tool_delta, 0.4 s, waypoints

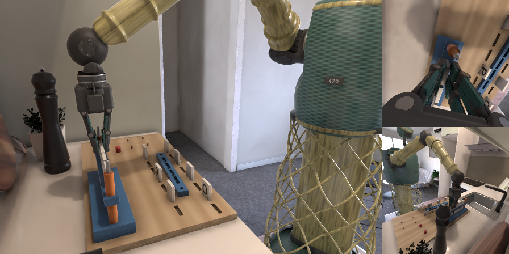R -229 235 618, 2 100 0, 92 -2 39, 12. Base. Camera 381, 0 30 95, 100 0 0

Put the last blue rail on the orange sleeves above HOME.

R500500498500500500511 B500500500
